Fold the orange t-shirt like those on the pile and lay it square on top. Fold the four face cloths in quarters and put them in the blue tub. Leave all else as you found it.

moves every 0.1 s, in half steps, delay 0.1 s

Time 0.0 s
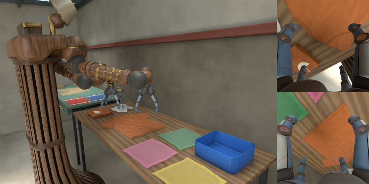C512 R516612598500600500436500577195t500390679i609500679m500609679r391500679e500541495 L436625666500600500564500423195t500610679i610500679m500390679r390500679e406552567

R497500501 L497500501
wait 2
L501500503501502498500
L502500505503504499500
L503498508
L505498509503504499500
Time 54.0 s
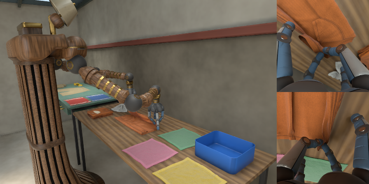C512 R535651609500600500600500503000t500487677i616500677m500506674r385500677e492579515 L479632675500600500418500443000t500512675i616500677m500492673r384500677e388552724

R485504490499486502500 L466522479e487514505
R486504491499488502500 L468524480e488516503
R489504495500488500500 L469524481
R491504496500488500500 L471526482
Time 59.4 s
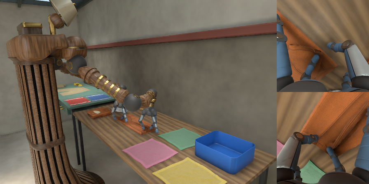C512 R515656597483598488587521544044t500468679i645500658m500532679r354500657e491577508 L450655655483598488420480444044t500532679i644500659m500468679r360500663e378569722

R486498491 L484498492r497500497
R486496491 L485496490r497500497
R486494491 L485496490
R486492493 L485494490
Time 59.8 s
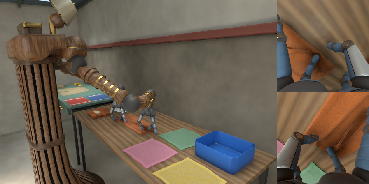C512 R513655595483598488587521544044t500468679i645500658m500532679r354500657e490578506 L447654653483598488420480444044t500532679i644500659m500468679r362500664e377569723

R487490494 L486492493
R489488495 L489490495r494500495
R489486495 L489488495
R490484493e504490493 L490486493
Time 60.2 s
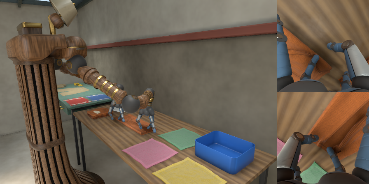C512 R510653594483598488587521544044t500468679i645500658m500532679r354500657e489578504 L444653651483598488420480444044t500532679i644500659m500468679r363500665e376569724

R490480493e505488494 L489484495r495500496
R491476496e504490495 L489480495r495500496
R491474496e504488495 L491476496r495500496
R493472496e514470494 L493474496r496500496
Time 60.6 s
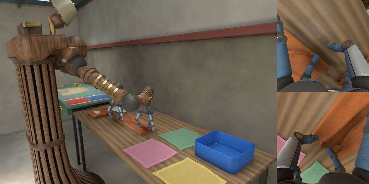C512 R509649593483598488587521544044t500468679i645500658m500532679r354500657e489576502 L442649650483598488420480444044t500532679i644500659m500468679r358500662e376568725

R493472496e523456494 L493476496r497500497
R495482497e518466495 L495486497
L498496499
hold
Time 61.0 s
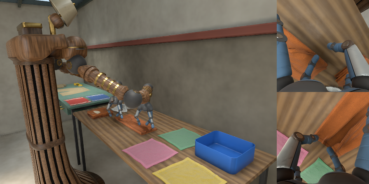C512 R508644592483598488588521544044t500468679i645500658m500532679r354500657e493569500 L441644649483598488420480444044t500532679i644500659m500468679r355500658e376566726

hold
R502500501t500502500m500498500 L490492506501500498500
R504500502t500504499i499500501m500494498r501500501 L480482513502500496500
R505500504501500498500t500502500i501500500m500498500r499500500 L475476519503500495500
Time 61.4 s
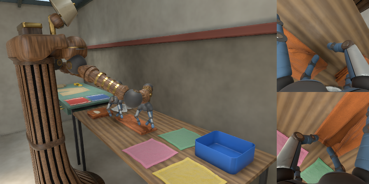C512 R508644592483598488587521544044t500468679i645500658m500532679r354500657e493568500 L441643649483598489420480444044t500532679i644500659m500468679r354500658e375566726

R506500505501498498500t500505500m500496500 L474476521503500495500e476480522
R507500504501498498500m500497501 L472472522504500495500
R508500502t500504500m500496500r501500501 L470470525504500495500
R508502502501498498500t500505500m500495500 L467468526505500494500
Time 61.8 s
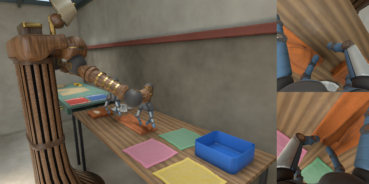C512 R509643593483598488587520545034t500473679i646500658m500528679r354500658e493568501 L436637654487599491419485444044t500532679i644500659m500468679r354500658e369562731

R509502504m500495500 L464466529505500494500
R509500504501498498500t500505500m500495500 L461464530505500494500
R509500504502498496500t500505500m500495500 L459466534505500494500e450472529
R511502505t500505500m500495500 L457468534506500492500e446470529
